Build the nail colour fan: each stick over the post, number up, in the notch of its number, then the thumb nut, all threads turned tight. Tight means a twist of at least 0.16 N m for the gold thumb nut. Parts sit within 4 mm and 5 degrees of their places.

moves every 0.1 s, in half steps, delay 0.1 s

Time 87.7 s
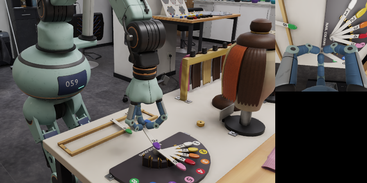C522 R503593413499600502533502406011t500488632i513507632m488506633e465480471

R538512487499506497500i494500497
R517506494
R504502498
hold
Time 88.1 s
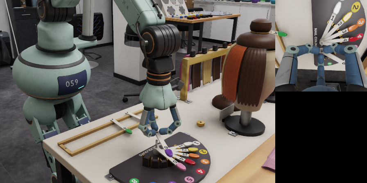C522 R512595410500600502528502404011t500488632i513507632m488506633e469488469

hold
R500514500502498501500
R500526500504498500500t500500499m507500497
R501524498504498500500
R498514499
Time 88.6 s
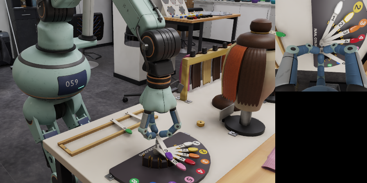C522 R512598410500600503528503404011t500488632i513507632m488506633e469491468

Rt500502499i495498497m505497497
R500504500
R500504500
R500506500
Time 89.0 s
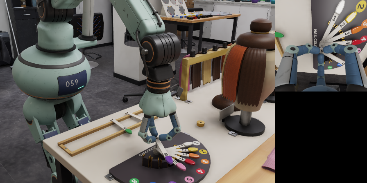C522 R512600410500600504529504404011t500488632i513507632m488506633e469492467

Rm506498497
hold
hold
R500510500502498501500
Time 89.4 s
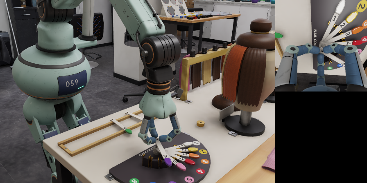C522 R512601410500600504529504404011t500488632i513507632m488506633e469493467

R500520500502496501500
R500522500502496501500
R501516498
R501514498
